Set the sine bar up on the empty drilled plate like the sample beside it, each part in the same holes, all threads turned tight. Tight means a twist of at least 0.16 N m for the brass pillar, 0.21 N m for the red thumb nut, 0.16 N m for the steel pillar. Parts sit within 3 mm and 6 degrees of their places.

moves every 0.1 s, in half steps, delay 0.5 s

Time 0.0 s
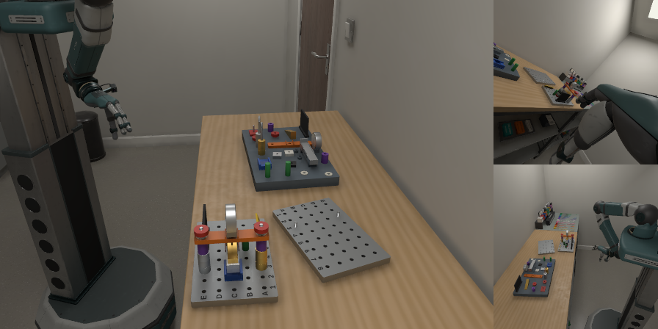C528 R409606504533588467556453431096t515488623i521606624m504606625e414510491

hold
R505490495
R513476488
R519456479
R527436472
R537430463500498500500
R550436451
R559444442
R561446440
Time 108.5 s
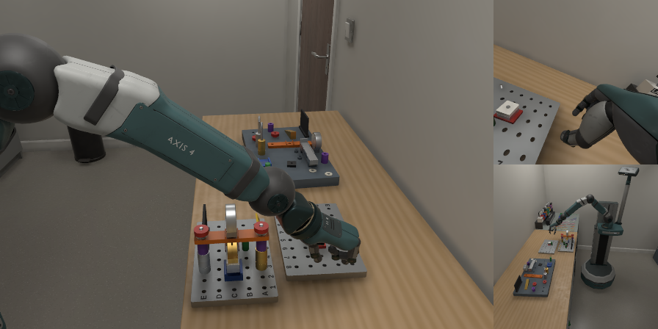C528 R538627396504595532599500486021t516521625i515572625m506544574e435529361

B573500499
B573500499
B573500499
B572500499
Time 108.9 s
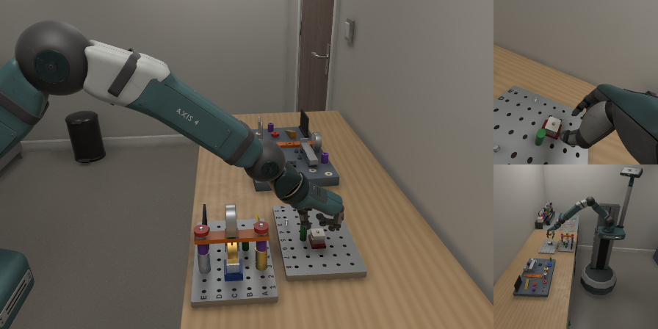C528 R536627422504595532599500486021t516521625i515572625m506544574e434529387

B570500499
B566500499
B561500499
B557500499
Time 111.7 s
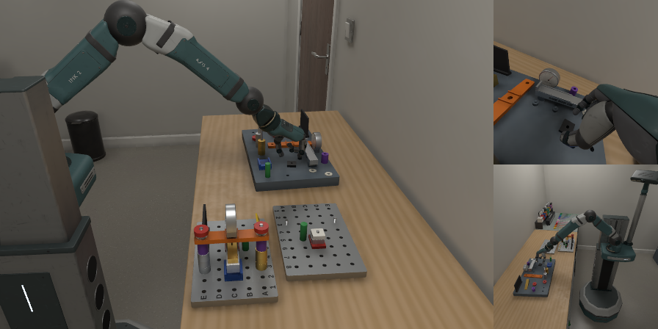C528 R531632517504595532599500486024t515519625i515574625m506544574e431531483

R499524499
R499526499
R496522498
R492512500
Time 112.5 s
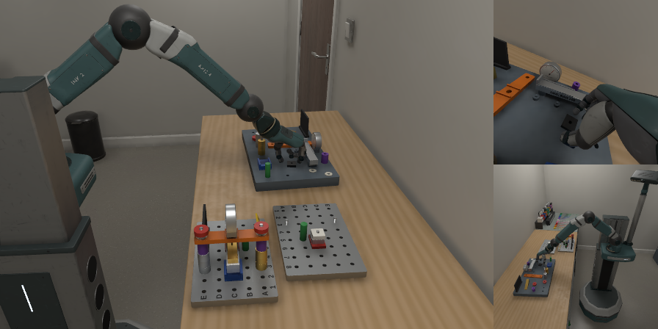C528 R531637517504595531599500486024t515519625i515574625m506544574e433533483

R494494503
R500480500
R503468500
R503464500
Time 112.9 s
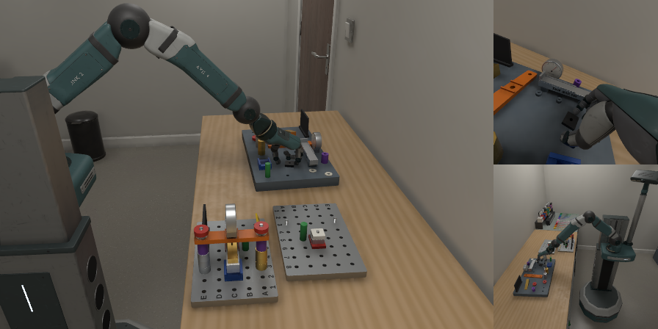C528 R529638517504595532599500486025t515519625i515575625m506544574e433532483

R500470500
R500480500
hold
hold
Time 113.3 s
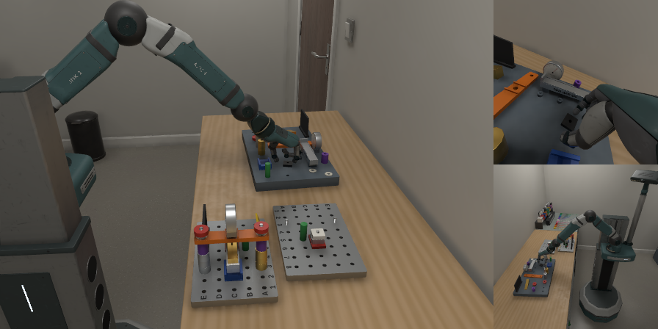C528 R528635517504595532599500486025t515519625i515574625m506544574e431531483

hold
Rt500499500i500501500
Rt499492501i499509501
Rt500481501i500518501
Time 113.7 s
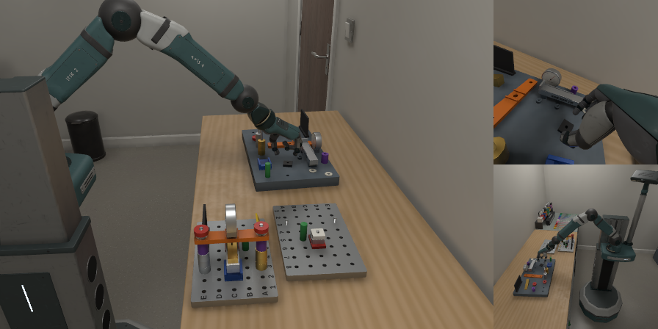C528 R528630517504595532599500486025t515519625i515574625m506544574e429528482

Rt500474500i500526499
Rt500477497i501521497
hold
Ri500504499
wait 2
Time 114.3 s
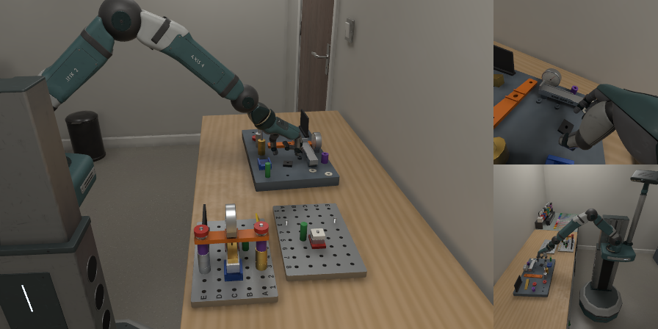C528 R528630517504595532599500486038t515511626i515584627m506544574e429528482

R500488500t500503501i500498500
R500474500t500516501i500486502
R503462500501502499500t500518497i500483498
R506462500504504499500t500514494i500486494
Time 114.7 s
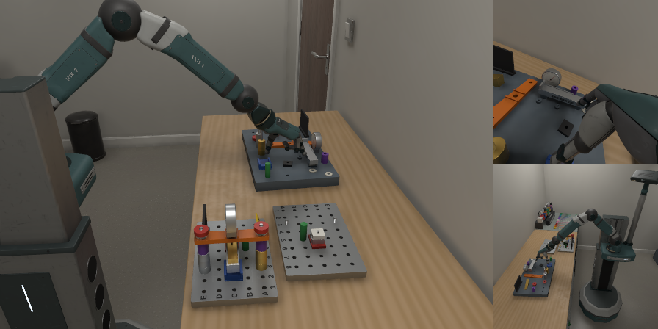C528 R528630517504595532599500486069t515489623i515602625m506544574e429528482

R507486499506506500500t501511487i501487483
R507514499506506500500t501510486i501489485
R506532500t501512489i501490490
R503536500501502499500t499502497i499500499
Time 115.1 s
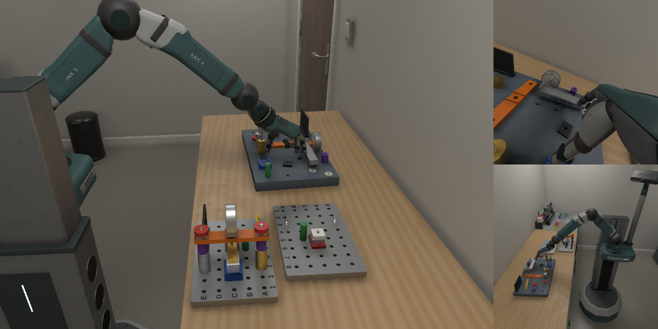C528 R528627517504595532599500486063t515493624i515600625m506544574e428527482

R500526500t500504498i500498499m500500498
R499514499t500501499m500499500
Rt501504498i501495498m500500499
R500502500t501505499i501494499m500500497
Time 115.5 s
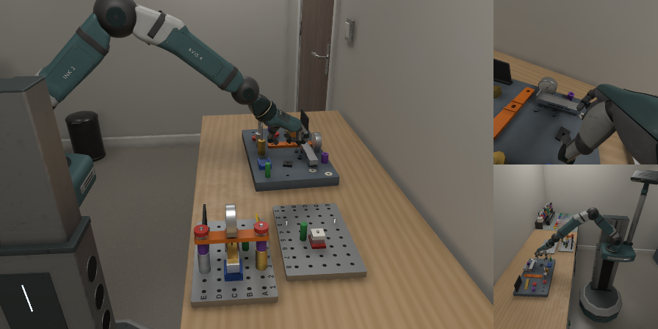C528 R529624517506594535598500483033t516513612i516578610m506544574e427526482

Rt501506499i501494499m500500497
Rt500499500i500500501m500500502
Rt500501500i500499500m500500501
Rt500498500i500503501m500500503
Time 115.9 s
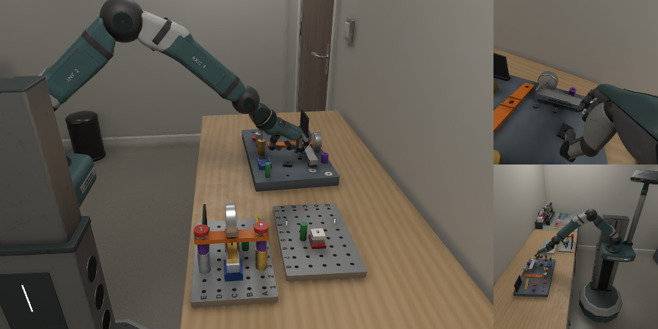C528 R530630517507593535598500482025t516519607i516574607m506544573e430529482

R500500500i500502501m500500501
R500508500
R499516501
R499520501
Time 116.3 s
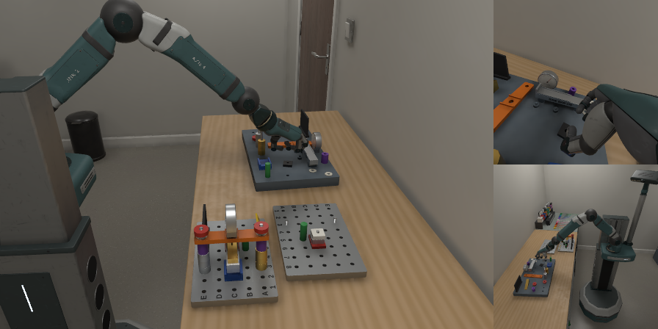C528 R530630517507593535598500482019t517523606i517569607m506543573e430529482

R499520501
R500520500
R500520500
R500520500
R499520501
